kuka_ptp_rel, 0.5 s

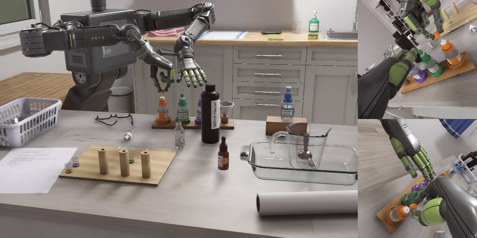R joints 99 59 -95 111 92 -54 5, 476 -170 140, 0 1 -100, 67 75 1, 1, tips 15 35 125, 16 59 126, 7 44 72, -10 40 64, -21 40 57. L joints 100 29 -113 112 35 -35 73, 491 -38 93, 22 -22 -95, -66 68 -31, 29, tips 56 -104 74, 27 -143 97, 5 -153 102, -17 -145 97, -40 -122 85. Torso joints 424. Base. Camera 1344 -1300 512, -55 77 -32, 82 57 -3

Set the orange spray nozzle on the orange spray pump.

R: PTP_REL {A1 -0.50, A2 0.55, A3 -0.21, A4 0.99, A5 -0.85, A6 0.49, A7 0.56}
R: GRIP(0.0)
L: GRIP(29.5)
